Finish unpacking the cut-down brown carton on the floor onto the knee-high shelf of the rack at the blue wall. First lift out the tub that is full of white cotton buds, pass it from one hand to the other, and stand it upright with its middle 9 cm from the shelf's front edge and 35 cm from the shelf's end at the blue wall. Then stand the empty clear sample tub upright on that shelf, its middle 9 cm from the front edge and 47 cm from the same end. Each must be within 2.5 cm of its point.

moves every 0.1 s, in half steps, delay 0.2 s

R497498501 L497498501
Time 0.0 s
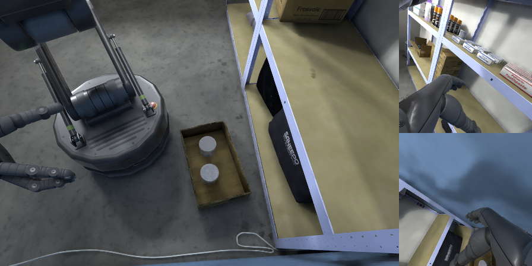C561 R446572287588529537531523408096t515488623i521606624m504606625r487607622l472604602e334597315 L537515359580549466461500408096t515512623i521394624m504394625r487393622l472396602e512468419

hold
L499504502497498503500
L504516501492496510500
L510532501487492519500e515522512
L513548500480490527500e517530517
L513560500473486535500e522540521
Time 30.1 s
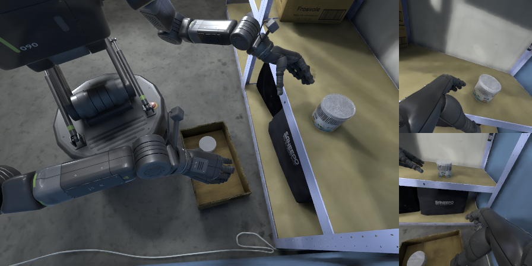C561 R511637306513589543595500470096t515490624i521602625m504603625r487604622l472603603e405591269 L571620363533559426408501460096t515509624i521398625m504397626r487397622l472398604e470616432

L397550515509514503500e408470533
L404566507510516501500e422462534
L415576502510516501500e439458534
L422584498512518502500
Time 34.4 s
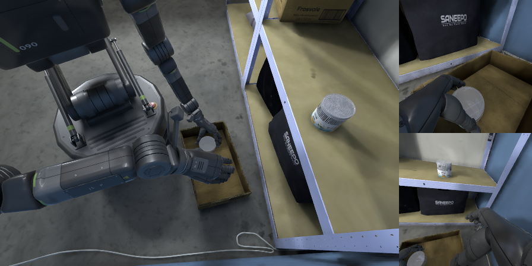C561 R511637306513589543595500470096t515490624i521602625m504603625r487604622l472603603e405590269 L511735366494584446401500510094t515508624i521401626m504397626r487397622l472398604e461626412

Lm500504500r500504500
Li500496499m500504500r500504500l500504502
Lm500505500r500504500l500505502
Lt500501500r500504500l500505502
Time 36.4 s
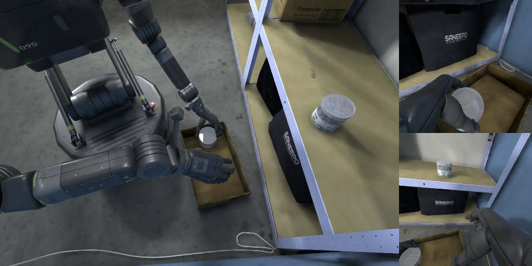C561 R511637306513589543595500470096t515490624i521602625m504603625r487604622l472603603e405590269 L511711366494584446401500511087t515505625i522402626m503404625r488405622l472404607e448616430

hold
L504478499
L511456500500498500500
L521430501500496500500
L529414502500492500500
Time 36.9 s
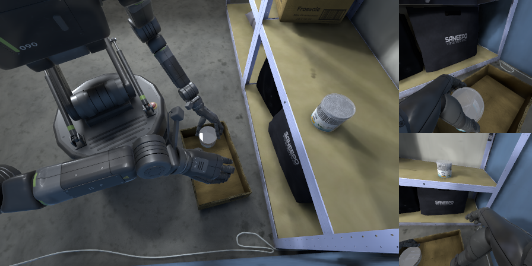C561 R511637306513589543595501470096t515490624i521602625m504603625r487604622l472603603e405591269 L512708366494584446401500510087t515505625i522402626m503404625r488405622l472404607e448615432

L538396501498490499500
L540386501498488499500
L542380502496488499500e495470532
L539380503496488501500
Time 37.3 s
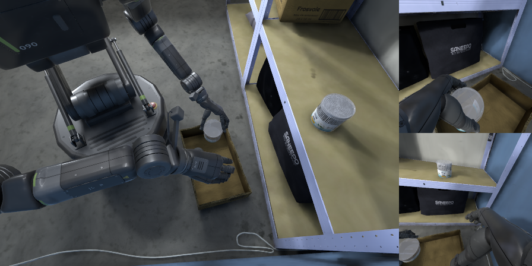C561 R511637306513589543595500470096t515490624i521602625m504603625r487604622l472603603e405590269 L518690366498584445400500504087t515505625i522402626m503404625r488405622l472404607e445610437

L540380506496486501500
L539380505498486499500
L538380507498484499500e508482520
L538380507498484499500e520482522
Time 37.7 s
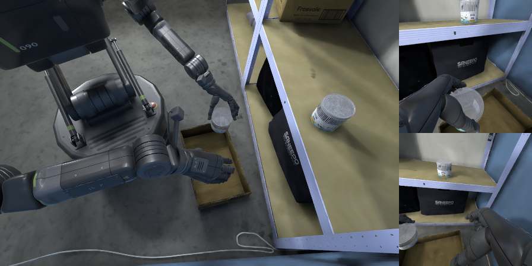C561 R511637306513589543595501470096t515490624i521602625m504603625r487604622l472603603e405591269 L526668367502582444400500495087t515505625i522402626m503404625r488405622l472404607e444604443

L542382508496484499500
L544380507496486499500i498500500m501505500
L548382508498486499500
L552384508498484499500
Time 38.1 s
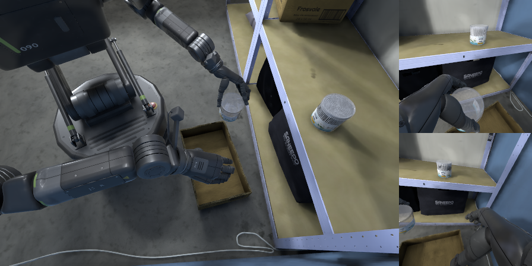C561 R511637306513589543595500470096t515490624i521602625m504603625r487604622l472603603e405591269 L534645368508582443401500485087t515505625i521401626m503404625r488405622l472404607e448601447

L559388508498484499500
L567394509496486499500i500503501e588490508
L578402506498486499500e606486507
L587412505498486499500
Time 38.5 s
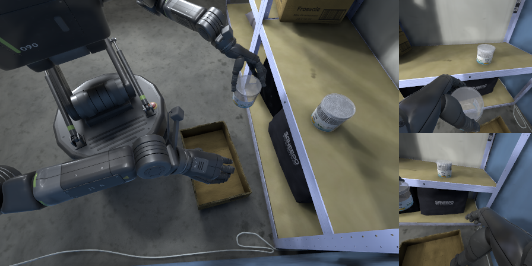C561 R511637306513589543595501470096t515490624i521602625m504603625r487604622l472603603e405591269 L546624370514581443403499475087t515504625i521400626m504404625r488405622l472404607e461600449

L601428503498486499500
L608446502498488499500
L616462500498490499500
L615480498498492499500e594480474
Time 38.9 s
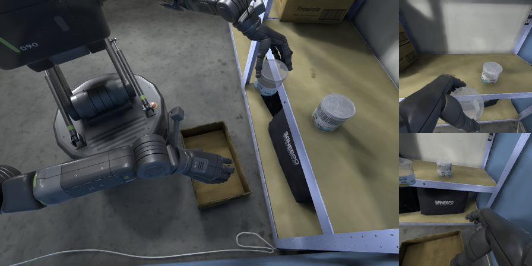C561 R511637306513589543595501470096t515490624i521602625m504603625r487604622l472603603e405591269 L564611370519580443406499467087t515504625i521400626m504404625r488405622l472404607e482598447

L611496497498494499500e583476474
L601510495
L587520494501498498500
L573526496
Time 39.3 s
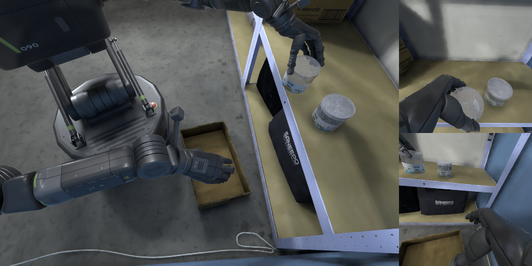C561 R511637306513589543595501470096t515490624i521602625m504603625r487604622l472603603e405591269 L586609369520579443407498464087t515504625i521400626m504404625r488405622l472404607e498594442

L556530496
L541530497
L523526500
L511520500
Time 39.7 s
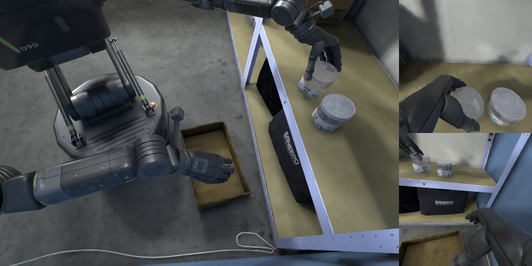C561 R511637306513589543595501470096t515490624i521602625m504603625r487604622l472603603e405591269 L598615368521580443407498463087t515504625i521400626m504404625r488405622l472404607e505592438

hold
hold
L497502501
hold
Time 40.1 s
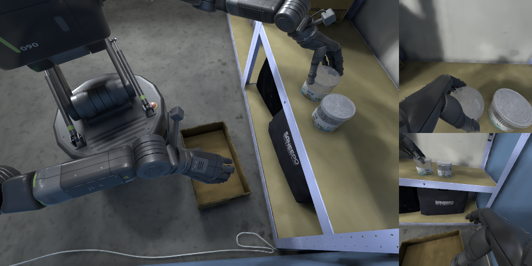C561 R511637306513589543595500470096t515490624i521602625m504603625r487604622l472603603e405591269 L600617368522579443407499463087t515504625i521400626m504404625r488405622l472404607e506593437

hold
Lt499496501i499501500m500502500
L497500501t499500500i499500500m499500500
Lt500501500i500499500m500499500r500499500l500499500
L497498501t500501500i500498499m500498500r500498500l500498499
Lt500501500m501497500r500497500
L497492501m500498500l500497499
L495478502
L494458504
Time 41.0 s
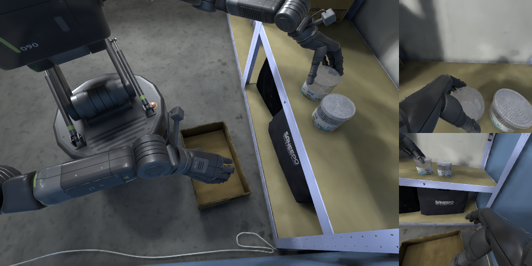C561 R511637306513589543595501470096t515490624i521602625m504603625r487604622l472603603e405591269 L600617369522580443407499463092t515508624i521401626m504402625r487403622l473404606e506593437

L493436514i500496499
L490426522e504476514
L488430528t500498501i500496499
L487444525t499500500m500496500r500496500l500498499
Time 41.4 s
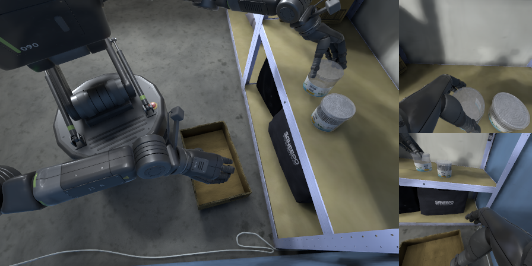C561 R511637306513589543595500470096t515490624i521602625m504603625r487604622l472603603e405591269 L599608371522580443407499463093t515508624i521399626m504402625r487402622l472402605e506590438

L492466516t500501500m500495500r500494500l500496498
L495484507t500502499
Li500501500
hold
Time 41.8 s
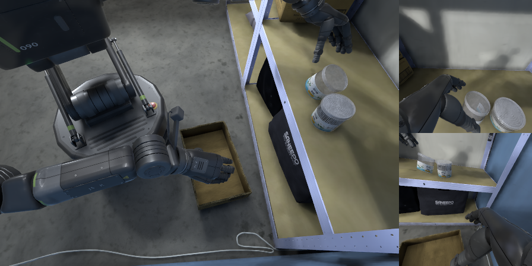C561 R511637306513589543595501470096t515490624i521602625m504603625r487604622l472603603e405591269 L598601374521580443407499463096t515508624i521397625m504397625r487397622l472398604e506588440

Li500499500
Li500499500
hold
hold
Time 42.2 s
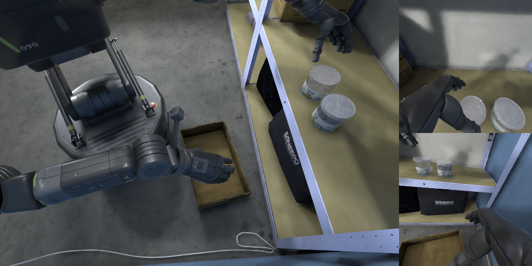C561 R511637306513589543595500470096t515490624i521602625m504603625r487604622l472603603e405591269 L598601374521580443407499463096t515509624i521397625m504397625r487396622l472398604e506588440

hold
hold
hold
hold
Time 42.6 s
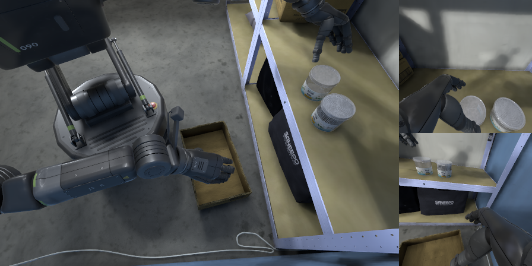C561 R511637306513589543595500470096t515490624i521602625m504603625r487604622l472603603e405591269 L598601374521580443407499463096t515509624i521397625m504397625r487396622l472398604e506588440

hold
hold
hold
hold
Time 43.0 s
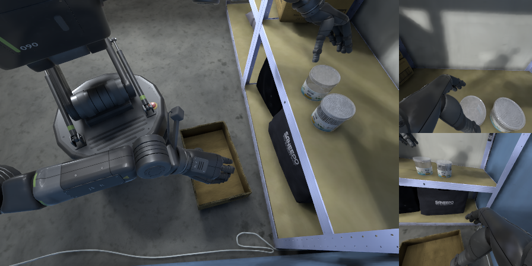C561 R511637306513589543595500470096t515490624i521602625m504603625r487604622l472603603e405591269 L598601374521580443407499463096t515509624i521397625m504397625r487396622l472398604e506588440

done
